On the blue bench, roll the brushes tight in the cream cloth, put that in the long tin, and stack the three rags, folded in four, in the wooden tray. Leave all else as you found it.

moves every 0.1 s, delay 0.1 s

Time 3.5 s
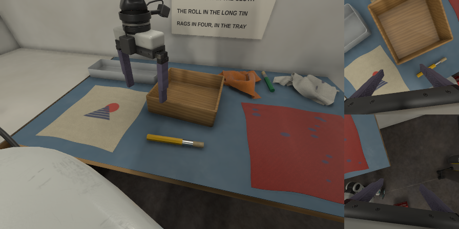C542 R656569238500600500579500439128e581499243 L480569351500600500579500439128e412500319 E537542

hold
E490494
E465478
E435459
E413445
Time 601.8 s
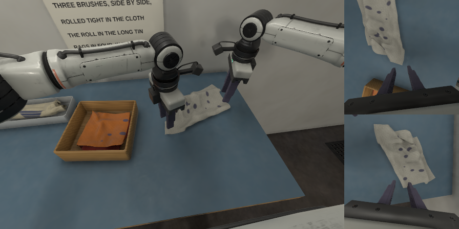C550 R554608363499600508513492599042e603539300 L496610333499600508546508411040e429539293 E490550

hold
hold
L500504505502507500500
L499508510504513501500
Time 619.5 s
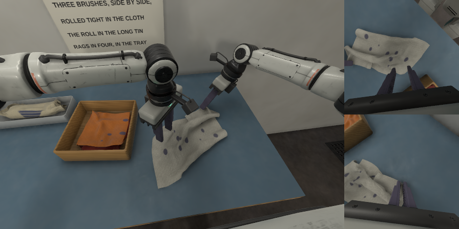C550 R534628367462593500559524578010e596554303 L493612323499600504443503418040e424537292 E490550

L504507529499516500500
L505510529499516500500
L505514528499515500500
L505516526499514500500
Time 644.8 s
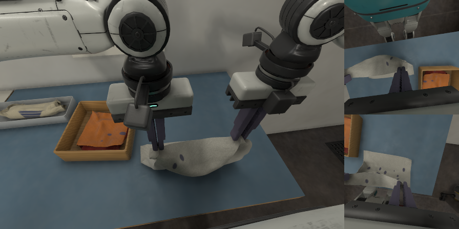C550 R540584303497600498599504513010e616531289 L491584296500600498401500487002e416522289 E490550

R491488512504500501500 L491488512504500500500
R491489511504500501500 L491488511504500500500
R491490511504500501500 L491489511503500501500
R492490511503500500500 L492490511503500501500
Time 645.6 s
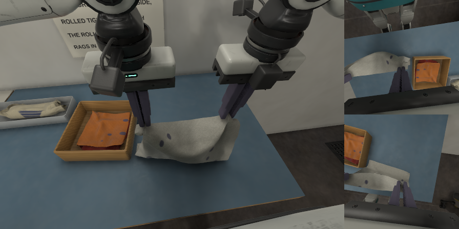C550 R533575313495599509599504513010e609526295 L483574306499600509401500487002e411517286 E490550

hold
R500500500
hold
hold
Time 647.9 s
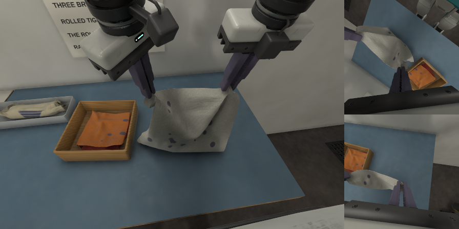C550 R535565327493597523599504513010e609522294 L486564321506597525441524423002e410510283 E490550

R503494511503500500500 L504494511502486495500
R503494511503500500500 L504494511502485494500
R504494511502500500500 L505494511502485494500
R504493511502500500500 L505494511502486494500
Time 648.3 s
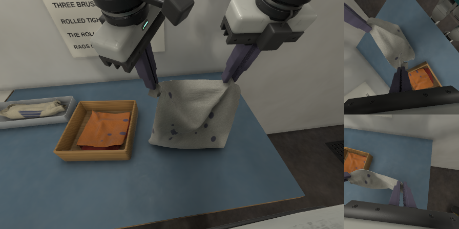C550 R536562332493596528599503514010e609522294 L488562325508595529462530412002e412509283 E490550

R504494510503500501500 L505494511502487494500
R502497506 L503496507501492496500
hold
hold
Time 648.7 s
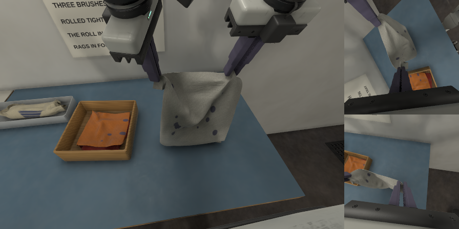C550 R537560335492595530599504514010e610522293 L490560329510594532478534408002e413509283 E490550

hold
R500500500
hold
hold
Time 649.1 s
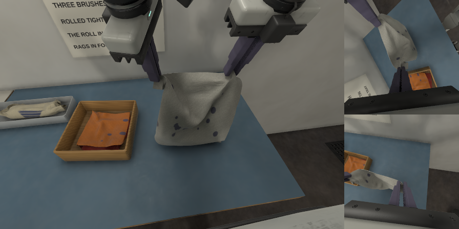C550 R537560335492595530599504514010e610522293 L490560329510594532478534408002e413509283 E490550

hold
hold
hold
hold
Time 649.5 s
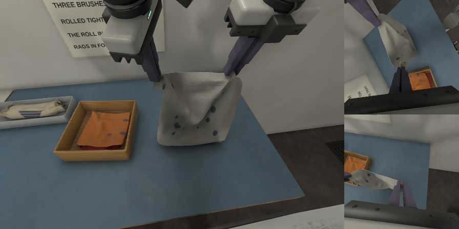C550 R537560335492595530599504514010e610522293 L490560329510594532478534408002e413509283 E490550

hold
hold
hold
hold
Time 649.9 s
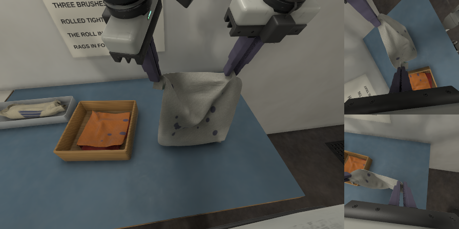C550 R537560335492595530599504514010e610522293 L490560329510594532478534408002e413509283 E490550

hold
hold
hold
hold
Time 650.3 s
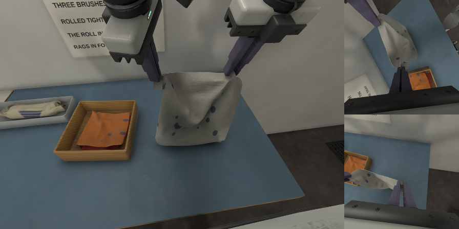C550 R537560335492595530599504514010e610522293 L490560329510594532478534408002e413509283 E490550

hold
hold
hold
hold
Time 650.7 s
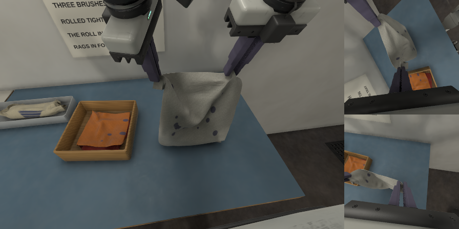C550 R537560335492595530599504514010e610522293 L490560329510594532478534408002e413509283 E490550

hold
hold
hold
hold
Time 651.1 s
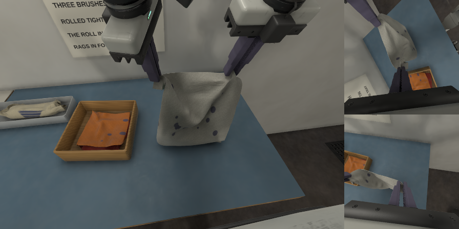C550 R537560335492595530599504514010e610522293 L490560329510594532478534408002e413509283 E490550

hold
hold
R500506494498500499500 L500506494498502502500
R499512488496500499500 L499511488497505503500
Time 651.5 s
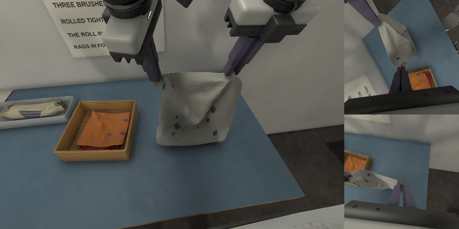C550 R537561334493595529599503514010e610522293 L490561328510595531476532408002e413509284 E490550

R499514485496500500500 L499514485496507503500e497502500
R499514484496500500500 L498514484496508503500
R499514484495500499500 L498514484496509503500
R499515484495500499500 L498515484495510503500
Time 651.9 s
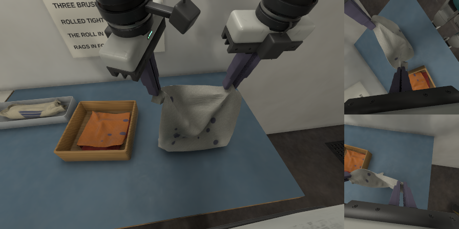C550 R537567328493597524599504513010e611524293 L489566322508596525465527410002e412510284 E490550

R498516483495500499500 L497516483495511504500
R498516482494500500500 L497516482496513504500
R497516481494500500500 L497517481496514503500
R497517481495500499500 L496517480495515503500
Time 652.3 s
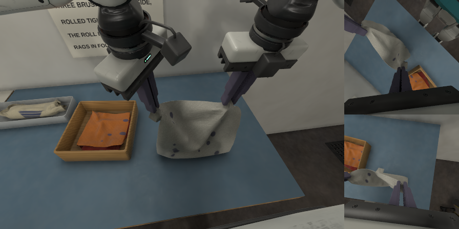C550 R536574320494599516599504513010e611526293 L488573314507598518448519417002e411514284 E490550

R497518481495500499500 L495517480495516504500
R497517481495500499500e499502501 L496517481495517504500
R499515481495500499500 L498516481495517503500
R500513483495499500500 L499514482496516502500e499506501
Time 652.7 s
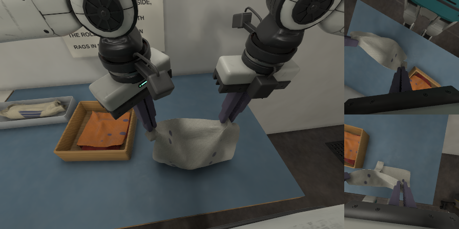C550 R535582311496600508599503513010e610528294 L486582304505600508426509434002e409520285 E490550

R501512484495500500500 L501512484496515502500e499504501
R502511485495500499500 L502511485496514501500
R502510486495500499500 L502510486496514501500
R502510486495500500500 L502509486496514501500
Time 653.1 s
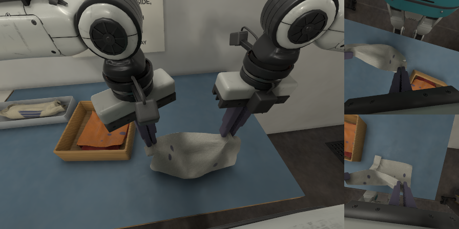C550 R535587305497600501599503513010e611530294 L486586298504600502414504449002e409521286 E490550

R502509487495500500500 L502509486497514501500
R503508487495500499500 L502509487497513501500
R503508487495500499500 L502508488497513500500
R503507488496500499500 L502507488496513500500
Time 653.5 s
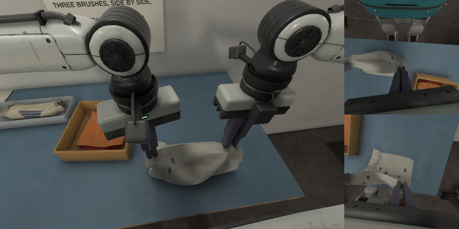C550 R536591299497600493599504512010e612532293 L487590292502600496405501468002e411525287 E490550

R503505489496500500500 L502506489497513500500
R503504491496500500500 L501505490497512500500
R502503494 L501502494498507500500
hold
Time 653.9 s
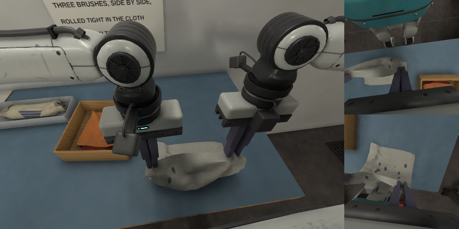C550 R537593294498599488599504512010e613533292 L488593288501600491401500487002e412528288 E490550

L500500500
hold
hold
hold
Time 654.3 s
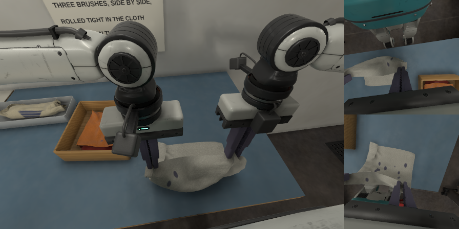C550 R537593294498599488599504512010e613534292 L488593288501600491401500487002e412528288 E490550

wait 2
R500500502 L499501502
R498504510501500499500 L497504510501500500500
R495508518503500499500 L495507518502500500500
R494510522504500499500 L495510522502500500500e497501499
R495511522504500500500 L495511521502500500500
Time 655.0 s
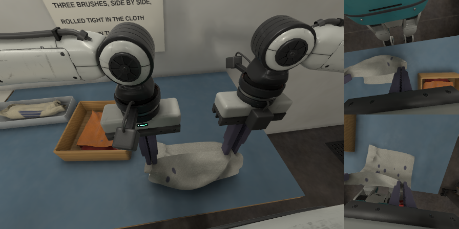C550 R536595298499599490599503512010e611534294 L487594292501600492401500487002e411529288 E490550

R496512521503500500500 L495512520503500501500
R495513520503500499500 L495514520503500501500
R495514519504500499500 L496514520503501500500
R496515518504500500500e495502504 L496515519503500500500
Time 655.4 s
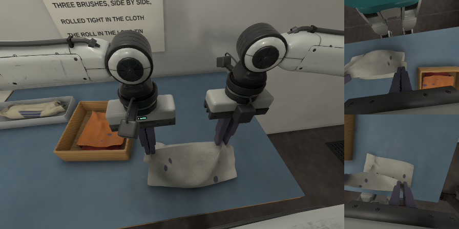C550 R534600308500600494599501512010e608536297 L484600301500600496401500487002e411531288 E490550

R496515519503500500500 L496516518502500500500
R497515520503500500500 L496515519502500500500
R497516521504499501500 L497515521503500500500
R498515522504500501500 L498516522503500501500
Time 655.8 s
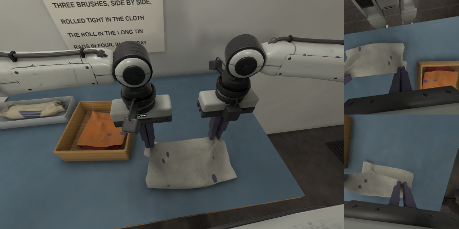C550 R533607316500600499599500512010e605538299 L483607310500600499401500487002e411535288 E490550

R498515522503500500500 L498516522503500501500
R498515523503500500500 L498516523503500500500
R498515522 L498515522503500500500
R500514522502500501500 L499514522
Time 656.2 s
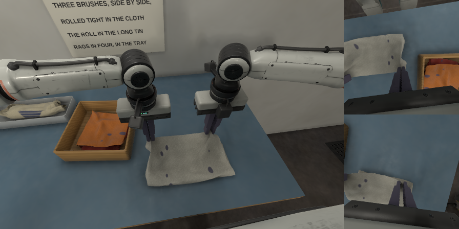C550 R532614326500600504599500513010e603542300 L482614320500600503401500487002e413538289 E490550

R501514522 L502515522
R502514522 L503515522501500500500e513506504
R504514521 L504514521e514505504
R507513520 L506514520e516507504
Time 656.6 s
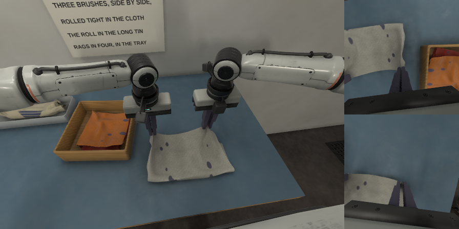C550 R532621336499600505599500513010e601544302 L482621329499600504401500487002e418542291 E490550

R507511519 L508512519
R508509517 L509510517
R509508514 L508509514
R509507512 L508507512
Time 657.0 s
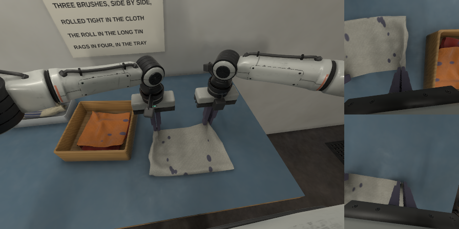C550 R535626344499600505599500513010e599547302 L486627338499600504401500487002e426545292 E490550

R509506511 L509506511
R509506511 L510506510
R510505510 L510506509
R510504508 L511505508
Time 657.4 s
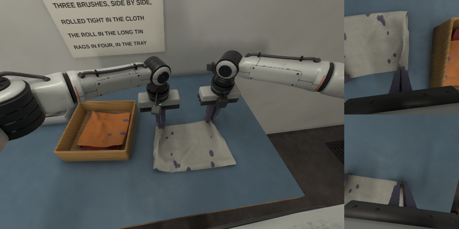C550 R539629349499600505599501513010e600548302 L490630343499600505401500487002e433548293 E490550

R511503506 L511503506
R511502504 L511503505
R507501502e503496499 L507502503
R503501501500500499500
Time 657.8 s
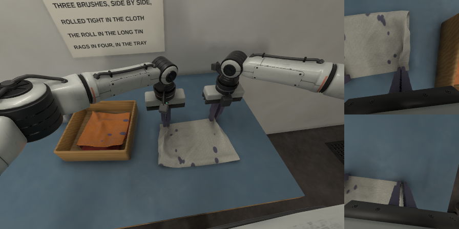C550 R544631352499600505599501513010e601548301 L494631346499600505401500487002e440549293 E490550

hold
hold
hold
L499503500499500500500
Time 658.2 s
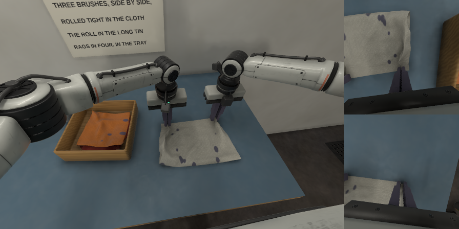C550 R545630352500600505599500513010e601547301 L495631346499600505401500487002e441549293 E490550

L499503500498500500509
L497503499
L495503499500500500519
L493503499
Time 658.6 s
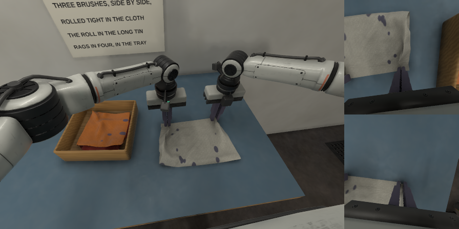C550 R545630352499600505599500513010e601547301 L495631346499600503401500487012e442549293 E490550

L493502499500500500509
R500500500 L492502500
L493502500500500500510
L493502499
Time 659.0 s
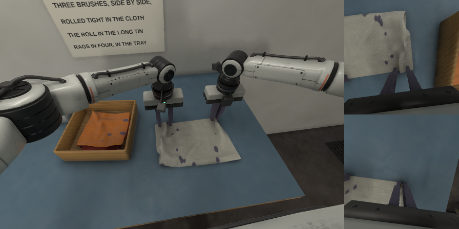C550 R545630352499600505599500513010e601547301 L492631346500600504401500487039e439550293 E490550

L493502499500500500510
L493502499
L494502499
L495502500
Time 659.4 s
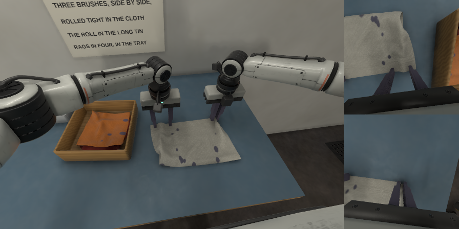C550 R545630352499600505599500513010e601547301 L490631345500600504401500487050e436550293 E490550

hold
hold
L498501500500500500497
L498497500
L497493500500500500496
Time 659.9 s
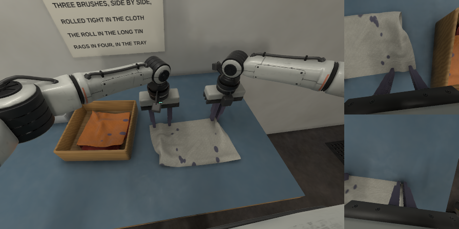C550 R545630352499600505599500513010e601547301 L489631346500600504401500487050e435549293 E490550

L498491499e498492502
L498491499
L499494500
L500498500
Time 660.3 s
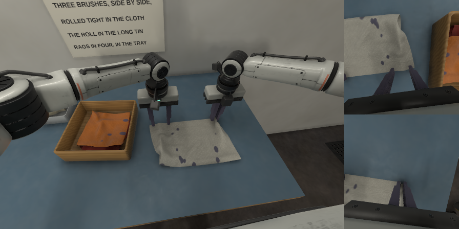C550 R545630352500600505599500513010e601547301 L488628345500600504401500487049e434547293 E490550

hold
hold
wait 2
L493502499500500500495
L487503497
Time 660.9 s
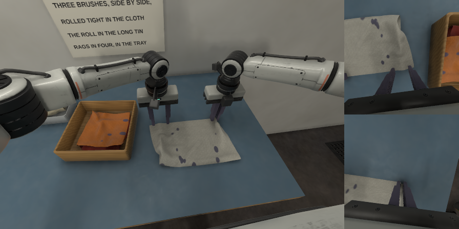C550 R545631352500600505599500513010e601547301 L488627345500600504401500487046e434547293 E490550

L487504497
L491504498499500500497
L495504499
L498504500
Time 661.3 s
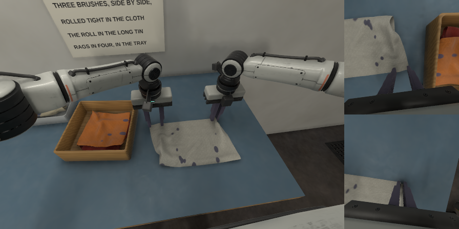C550 R545631352500600505599500513010e601547301 L483629344500600503401500487038e429547292 E490550

L499505501
L499505501
L499504500
L500503500
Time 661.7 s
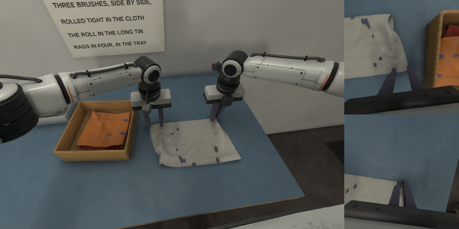C550 R545631352500600505599500513010e601547301 L483631344500600503401500487038e429549292 E490550

L500502500
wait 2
L501502500500500500496
L503502500
L504502500
